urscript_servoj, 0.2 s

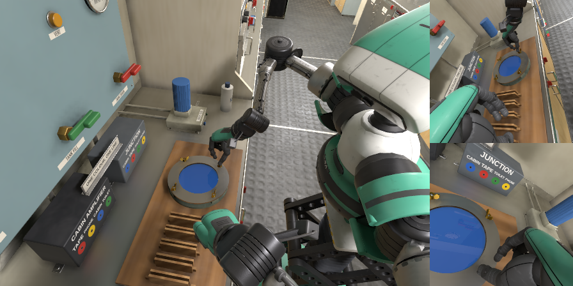R joints 108 49 -109 134 55 -91 113, 412 -138 79, -2 1 -100, 90 -43 -2, 7, tips 40 31 123, 22 63 126, 6 43 74, -10 40 66, -21 39 59. L joints 83 93 -59 127 119 -71 -28, 363 254 220, 0 0 -100, -46 89 0, 25, tips 15 -27 124, 23 -67 126, 6 -68 125, -10 -40 66, -22 -39 59. Torso joints 258. Base. Camera 366 493 722, 8 -73 -68, -99 -14 4
servoj([1.8795, 0.8519, -1.9056, 2.3380, 0.9513, -1.5860, 1.9776]) # right
rq_move(237) # right
set_thumb([0.040, 0.031, 0.123]) # right
set_index([0.022, 0.063, 0.126]) # right
set_middle([0.006, 0.043, 0.074]) # right
set_ring([-0.010, 0.040, 0.066]) # right
set_little([-0.021, 0.039, 0.059]) # right
servoj([1.4484, 1.6240, -1.0213, 2.2148, 2.0693, -1.2388, -0.4818]) # left
rq_move(188) # left
set_thumb([0.015, -0.027, 0.124]) # left
set_index([0.023, -0.067, 0.126]) # left
set_middle([0.006, -0.068, 0.125]) # left
set_ring([-0.010, -0.040, 0.066]) # left
set_little([-0.022, -0.039, 0.059]) # left
set_torso([0.258])
set_base([0.000, 0.000, 0.0000])

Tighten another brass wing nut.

servoj([1.8862, 0.9201, -1.9197, 2.3474, 0.8915, -1.4580, 1.7822]) # right
rq_move(238) # right
set_thumb([0.039, 0.032, 0.123]) # right
set_middle([0.006, 0.044, 0.074]) # right
servoj([1.4482, 1.6271, -1.0219, 2.2140, 2.0714, -1.2386, -0.4859]) # left
set_index([0.024, -0.067, 0.125]) # left
set_ring([-0.010, -0.041, 0.065]) # left
set_little([-0.021, -0.039, 0.059]) # left
set_base([0.000, 0.000, 0.0006])
